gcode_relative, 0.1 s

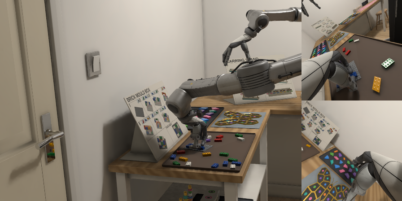R 526 -421 297, 0 0 -100, 100 0 0, 104, tips 9 -10 133, 25 112 135, 7 113 135, -11 113 131. L 668 94 18, -6 4 -100, 37 93 2, 1, tips 18 -38 122, 19 -65 123, 7 -47 72, -11 -45 64. Camera 469 1637 528, 24 -95 -19, -97 -23 -6

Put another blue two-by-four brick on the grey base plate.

T1 G91 G1 X-0.1 Y-0.1 Z0.0
T2 G91 G1 X0.5 Y-1.2 Z1.6 A-0.7 B-0.7 C-0.5 S2.2
